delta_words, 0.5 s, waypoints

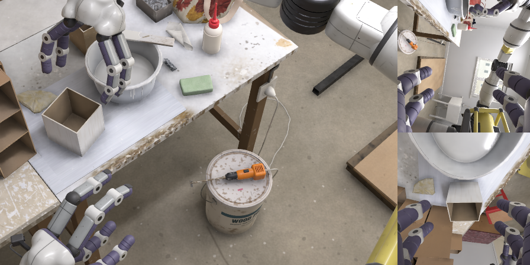R -232 1125 913, -22 89 -39, 87 0 -49, 155, tips 29 -91 234, 29 90 234, -29 90 234, -29 -90 234. L -117 1105 524, 63 16 76, -1 -98 20, 150, tips 29 88 235, 29 -88 235, -29 -88 235, -29 87 234. Camera 2086, 5 83 56, 100 -6 0

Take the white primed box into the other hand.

R left 10 down 70 near 30 tipaway 0 close 1t500500500i500500500m500500500r500500500 L right 2 away 6 tipaway 11 tipright 9 open 1t500500500i500500500m500500500r500500500
